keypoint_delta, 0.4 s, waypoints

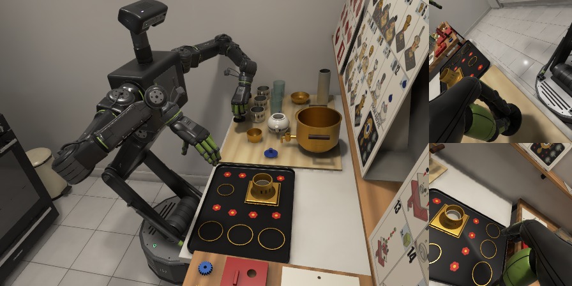R -111 567 775, 0 100 0, 91 0 -41, 96, tips 15 -12 123, 21 106 124, 4 106 125, -13 107 122, -28 104 102. L 28 726 1281, -1 100 1, 46 0 89, 2, tips 15 -37 124, 24 -52 125, 6 -56 125, -10 -40 58, -21 -40 52. Base. Camera 827, -7 56 82, 99 12 0

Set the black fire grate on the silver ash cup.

R501501499 L513480404497500497502500505t501488496i498506497m500508497r500498499l500499499
